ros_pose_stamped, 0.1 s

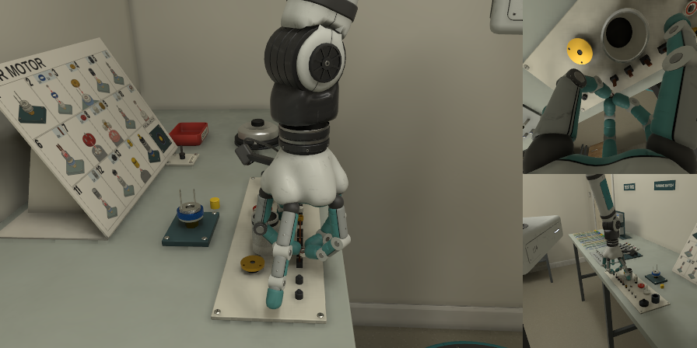R 341 419 885, 0 0 -100, -93 -36 0, 7, tips 0 -11 132, 99 -32 139, 7 10 132, -7 9 132, -102 -33 139. Camera 161 889 1212, 42 -82 -39, -90 -44 -3
pose: {position: {x: 0.3412, y: 0.4191, z: 0.8845}, orientation: {x: 0.826, y: -0.564, z: 0.001, w: 0.001}}
gripper: {position: 0.0073}
thumb: {thumb_x: 0.0000, thumb_y: -0.0111, thumb_z: 0.1319}
index: {index_x: 0.0989, index_y: -0.0321, index_z: 0.1394}
middle: {middle_x: 0.0073, middle_y: 0.0096, middle_z: 0.1321}
ring: {ring_x: -0.0071, ring_y: 0.0094, ring_z: 0.1322}
little: {little_x: -0.1016, little_y: -0.0328, little_z: 0.1387}

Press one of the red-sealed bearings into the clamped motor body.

pose: {position: {x: 0.3470, y: 0.4184, z: 0.8985}, orientation: {x: 0.826, y: -0.564, z: 0.001, w: 0.001}}
gripper: {position: 0.0000}
thumb: {thumb_x: 0.0000, thumb_y: -0.0090, thumb_z: 0.1299}
index: {index_x: 0.0945, index_y: -0.0311, index_z: 0.1424}
middle: {middle_x: 0.0055, middle_y: 0.0081, middle_z: 0.1304}
ring: {ring_x: -0.0056, ring_y: 0.0075, ring_z: 0.1302}
little: {little_x: -0.0995, little_y: -0.0324, little_z: 0.1394}
